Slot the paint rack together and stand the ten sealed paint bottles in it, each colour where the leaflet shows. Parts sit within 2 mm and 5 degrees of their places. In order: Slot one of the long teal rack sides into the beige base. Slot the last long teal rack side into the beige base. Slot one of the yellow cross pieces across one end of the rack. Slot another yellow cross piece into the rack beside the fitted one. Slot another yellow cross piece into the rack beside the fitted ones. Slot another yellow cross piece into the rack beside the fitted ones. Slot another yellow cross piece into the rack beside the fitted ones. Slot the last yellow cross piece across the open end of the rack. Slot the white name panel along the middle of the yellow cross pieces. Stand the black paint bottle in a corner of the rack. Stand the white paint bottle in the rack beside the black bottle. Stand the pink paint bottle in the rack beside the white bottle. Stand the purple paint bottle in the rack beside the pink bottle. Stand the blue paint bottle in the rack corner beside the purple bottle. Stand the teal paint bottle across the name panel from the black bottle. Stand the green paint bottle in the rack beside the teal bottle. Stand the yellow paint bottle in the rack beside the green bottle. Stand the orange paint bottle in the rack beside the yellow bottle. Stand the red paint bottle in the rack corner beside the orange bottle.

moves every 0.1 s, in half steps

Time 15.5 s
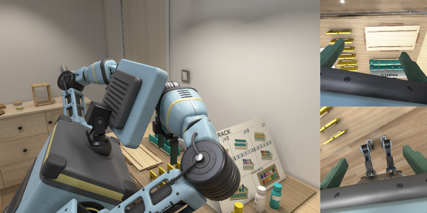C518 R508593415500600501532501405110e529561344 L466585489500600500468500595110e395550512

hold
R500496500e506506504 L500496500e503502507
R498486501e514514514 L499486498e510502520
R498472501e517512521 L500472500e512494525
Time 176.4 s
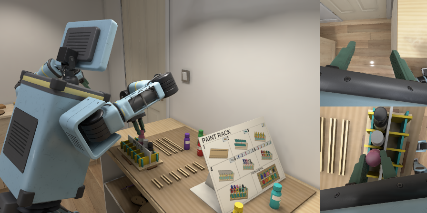C518 R477624525532592477440500420027e509548484 L382577612538582543538529412070e295570583

R501528502502500499500
R500530500
R500530500
R500526500
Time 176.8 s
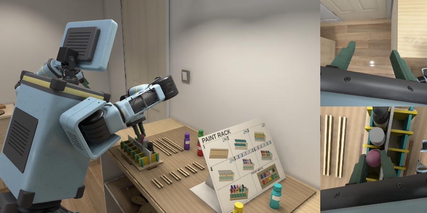C518 R477630525532592477440501420027e509552485 L382577612538582543538529412070e295570583

R500520500e495506509
R500514500
R500508500
hold
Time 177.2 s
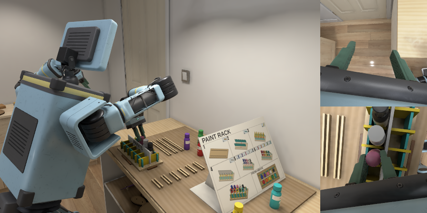C518 R477633525533592477440501420027e508552486 L382576612538582543538529412070e295570583

hold
R500500500500500500500
hold
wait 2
R500500500500500500510
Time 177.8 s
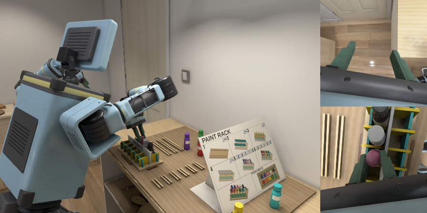C518 R477633525533592477440501420027e508552486 L382577612538582543538529412070e295570583

hold
hold
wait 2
R500492500
R500480500
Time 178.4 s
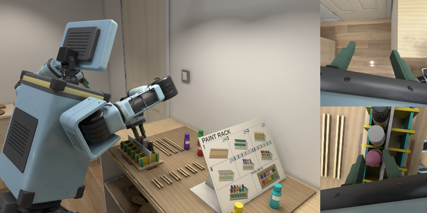C518 R477632525533592477440501420037e508552486 L382577612538582543538529412070e295570583

R501462502
R503452501501500502509
R514456503
R530470505
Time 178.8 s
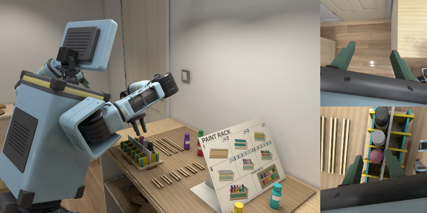C518 R478623525532592478441501420046e509548483 L382577612538582543538529412070e295570583

R552482512502500506500
R567490517506500510500
R581500520510502513500
R590506523510500515500e532518451
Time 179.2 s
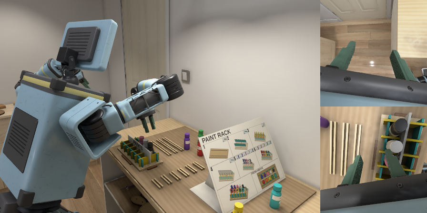C518 R491621529526595481440501420046e515549474 L382577612538582543538529412070e295570583

R596508525511500517500e530522452
R593508524513500516490e526524457
R595510523513500516500e523528465
R596508525512500515508e515524473
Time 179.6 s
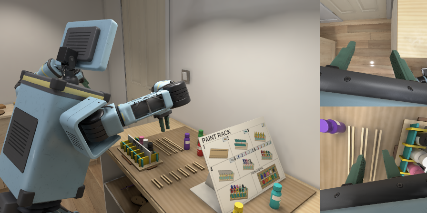C518 R512622534514599490440500420036e521554465 L382576612538582543538529412070e295570583

R593510524512500515500
R591506524512500515500
R583508521510500513500
R572506519509500512500
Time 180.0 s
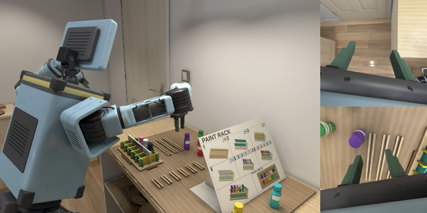C518 R532624538502600498440500420046e522560463 L382577612538582543538529412070e295570583

R551504514
R533502508503500501500
R517502504
R507500502
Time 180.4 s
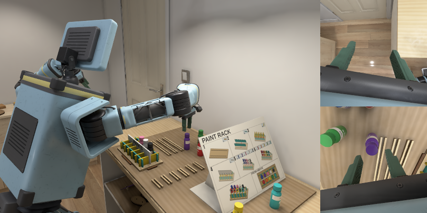C518 R540625540499600500440500420046e522563466 L382577612538582543538529412070e295570583

hold
hold
R501514502
R503528503
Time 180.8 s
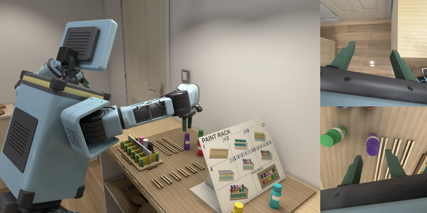C518 R541625541500600500440500420046e522563466 L382577612538582543538529412070e295570583

R503540501
R502544499
R500538500502498499500
R500524500
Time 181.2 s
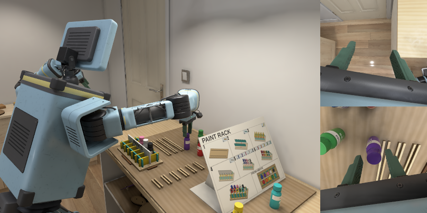C518 R541634541500600501440500420046e522568466 L382577612538582543538529412070e295570583

R500512500
hold
hold
R500500500500500500460
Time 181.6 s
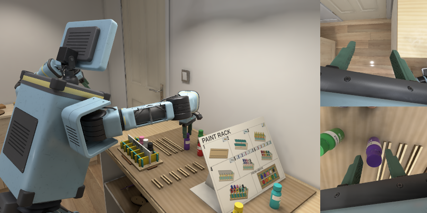C518 R541636541500600501441501420046e522568466 L382577612538582543538529412070e295570583

R500500500500500500460
R500500500500500500460
hold
R500496500
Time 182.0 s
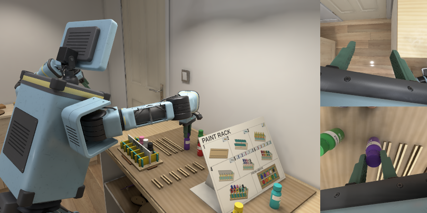C518 R541636541500600501441501420027e522568466 L382577612538582543538529412070e295570583

R500484500
R500468500
R498456501
R494448502
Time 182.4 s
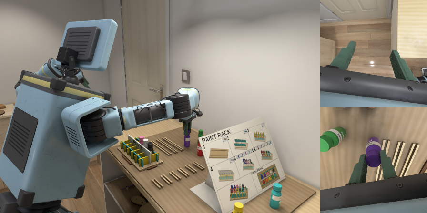C518 R541630541500600501441501419027e522566466 L382577612538582543538529412070e295570583

R480452508
R461458515e493472509
R435464521e490468513
R416466522
